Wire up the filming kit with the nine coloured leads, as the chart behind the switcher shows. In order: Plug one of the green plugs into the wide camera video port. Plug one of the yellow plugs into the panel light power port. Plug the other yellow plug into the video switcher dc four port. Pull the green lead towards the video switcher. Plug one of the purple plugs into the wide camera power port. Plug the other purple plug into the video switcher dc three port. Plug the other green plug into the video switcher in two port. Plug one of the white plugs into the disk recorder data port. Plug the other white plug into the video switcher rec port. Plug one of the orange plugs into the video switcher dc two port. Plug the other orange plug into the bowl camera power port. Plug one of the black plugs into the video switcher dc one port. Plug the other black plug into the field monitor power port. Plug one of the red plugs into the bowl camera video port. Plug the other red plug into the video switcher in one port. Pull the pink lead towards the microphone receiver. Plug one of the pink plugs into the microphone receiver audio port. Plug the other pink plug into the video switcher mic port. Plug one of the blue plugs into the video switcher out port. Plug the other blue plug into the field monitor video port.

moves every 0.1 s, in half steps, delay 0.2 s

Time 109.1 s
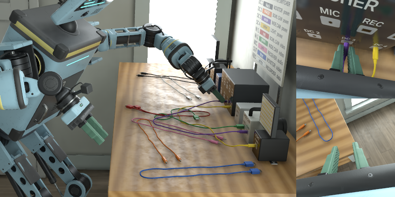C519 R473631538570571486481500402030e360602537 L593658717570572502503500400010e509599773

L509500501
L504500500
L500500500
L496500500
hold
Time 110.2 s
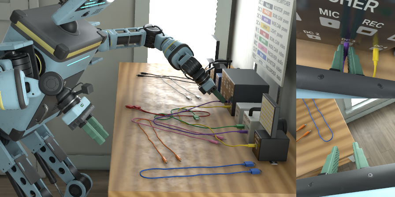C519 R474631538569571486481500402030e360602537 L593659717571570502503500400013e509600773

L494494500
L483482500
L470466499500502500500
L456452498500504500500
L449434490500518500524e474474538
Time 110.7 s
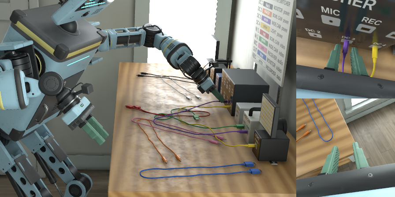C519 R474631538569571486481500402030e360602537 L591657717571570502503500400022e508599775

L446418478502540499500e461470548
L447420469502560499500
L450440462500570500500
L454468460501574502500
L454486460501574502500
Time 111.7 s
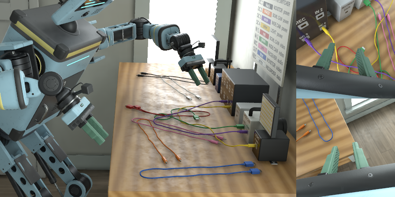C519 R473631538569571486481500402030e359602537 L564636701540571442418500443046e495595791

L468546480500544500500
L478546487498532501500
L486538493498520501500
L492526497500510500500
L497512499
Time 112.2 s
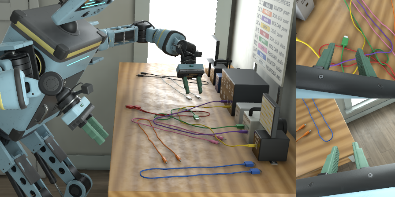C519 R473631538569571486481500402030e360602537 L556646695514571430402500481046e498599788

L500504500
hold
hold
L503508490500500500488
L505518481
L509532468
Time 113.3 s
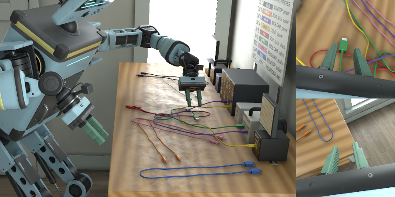C519 R473631538569571486481500402030e360602537 L558657686512571430401500483034e504603781

L502528488
L502518493
hold
L499508498501500502466
hold
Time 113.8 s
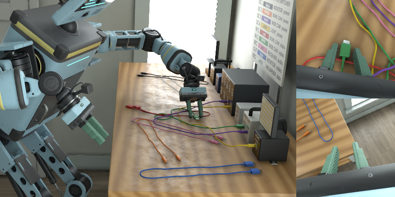C519 R473631538570571486481500402030e360603537 L559666682512571430401501483034e507605776

L497508497
hold
hold
hold
hold
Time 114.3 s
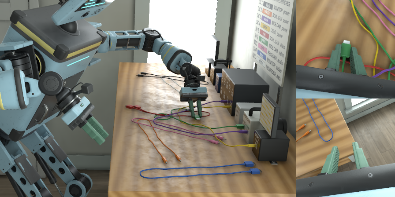C519 R473631538569571486481500402030e360603537 L560666682513571430402501482020e507605776

L493496509
L490482523
L493458542500500500500
L495438553500496500500
L502412553500484500500
L510390541502468499500
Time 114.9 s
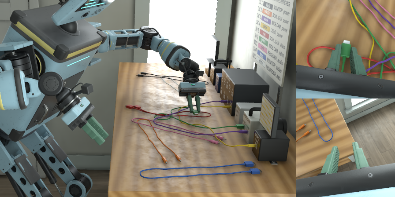C519 R473631538570571486481500402030e360603537 L558658689513571431402500482020e503603783

L520390522502456499500
L527400509500448500500e488454507
L529420503500442500500
L529446503500440500500
L529470503498438501500e514486481
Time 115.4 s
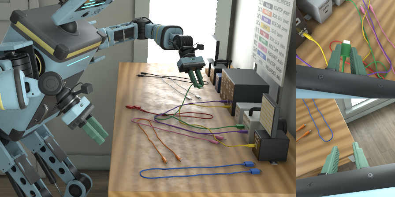C519 R473631538570571486481500402030e359603537 L563634695536571439414500449020e497594789

L532494505498432501500e529510469
L534512504498426501500e538508455
L535522508498422501500
L533524508500420500500
L543530506500434500500
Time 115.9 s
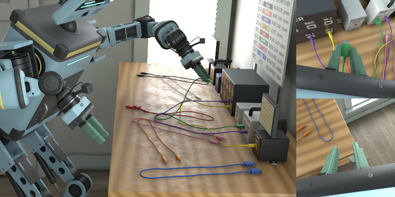C519 R474631538569571486481500402030e359602537 L571630697564571472460500408020e502591782

L556542506500454500500
L558548505500476500500
L551542503500490500500
L537530500
L523518499e504500490
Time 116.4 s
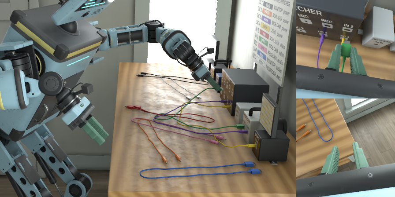C519 R474631538569571486481500402030e360603537 L585640699571571503503501400020e513594765

L513510499
hold
hold
hold
L505500502
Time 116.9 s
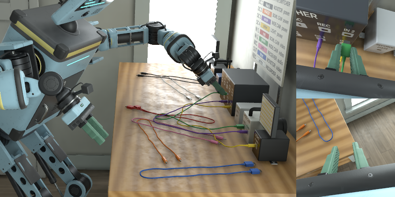C519 R474631538569571486481500402030e360602537 L588643699571571503503501400020e514594763

L512500504
L516500502498500501500
L517500500
L519500499
L517500500
L511500500
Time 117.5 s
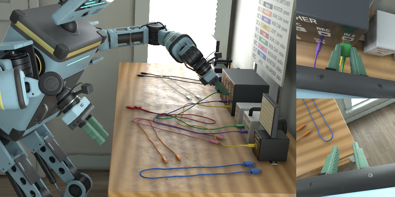C519 R473631538569571486481500402030e360602537 L591643699570571502503500400020e514594763

hold
hold
hold
L513500501
L518500502
L522500502
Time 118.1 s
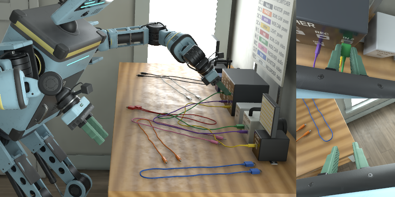C519 R473631538570571486481500402030e359602537 L593643699570571502503500400020e514595762

L527500502
hold
hold
L518500502
L512500502
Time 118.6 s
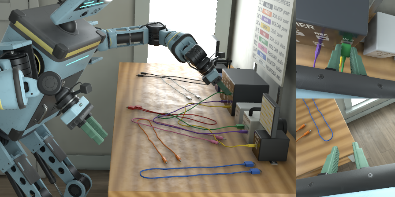C519 R473631538570570486481500402030e359602537 L593643699569573502503500400020e515595761

L507500502
L503500501
hold
hold
L509500501
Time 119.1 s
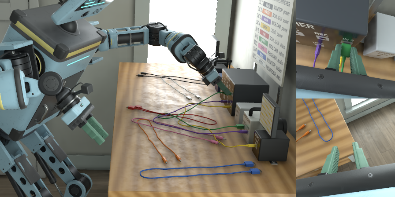C519 R473631538569571486481500402030e360602537 L593643699570571502503500400020e514595761

L515500500
L524500501
L529500502
hold
hold
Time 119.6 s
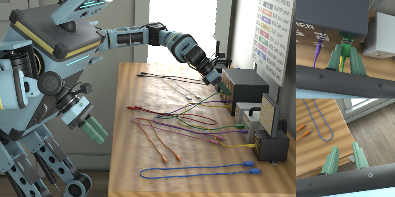C519 R473631538570570486481500402030e359602537 L593643699569572502503500400020e515595761

L533502502
L536502503
hold
L533500502
hold
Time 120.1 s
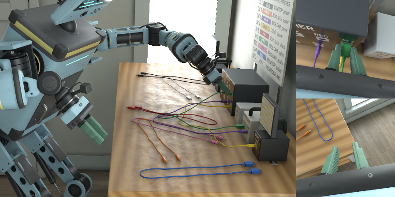C519 R473630538570570486481500402030e359602537 L594643699568573503503501400020e515595760

hold
L535500501
L539502502
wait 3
L520500501
L503498501499500492510
L500498500497502493506
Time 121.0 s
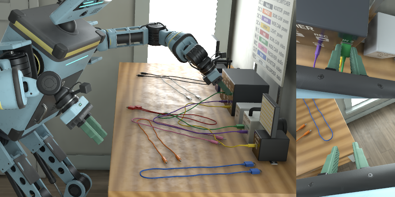C519 R472630538570570486481500402030e359602537 L594643699568573503503501400020e515595760

L496500500499502496500
L492498501
L491498499
hold
hold
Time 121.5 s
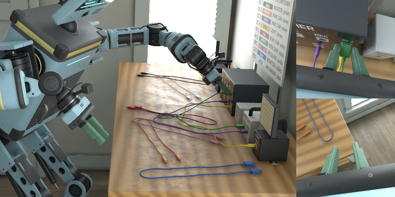C519 R473631538570571486481500402030e360602537 L594643699571571502503500400026e514595762

L498500501
L498500501500500500474
hold
hold
hold
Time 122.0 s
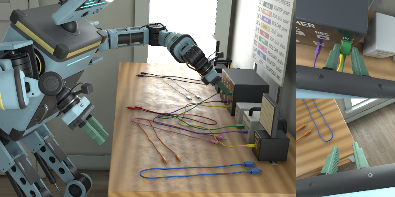C519 R473631538569571486481500402030e359602537 L593643699571571502503500400020e514595762

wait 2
L506500500
L513500499e503496492
L517500500e502494493
L522502500
L524502501
L522502500
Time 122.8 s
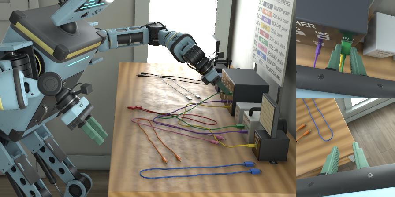C519 R473630538570570486481500402030e359602537 L593643699569572502503500400020e514594761

hold
hold
L513502501
L506502500
L500500500
L498500501
